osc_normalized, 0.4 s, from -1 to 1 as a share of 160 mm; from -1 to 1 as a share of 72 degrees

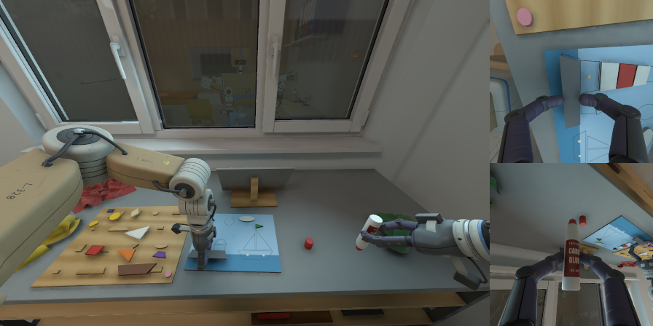R 440 -219 193, 50 48 -72, -68 73 1, 19, tips 0 -17 146, 0 18 146. L 369 208 24, 0 1 -100, 98 21 0, 20, tips 0 19 130, 0 -18 130. Base. Head 14 31. Camera 117 21 548, 83 21 -52, 25 -97 0

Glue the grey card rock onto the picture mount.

[0.000, 0.000, 0.000, 0.000, 0.000, 0.000, 0.94, 0.000, 0.000, 0.000, 0.000, 0.000, 0.000, 0.007, 0.006, -0.002, 0.000, 0.001, 0.007, 0.92, 0.000, 0.000, 0.000, 0.000, 0.000, 0.000, 0.000, 0.000, 0.000, 0.000, 0.000]
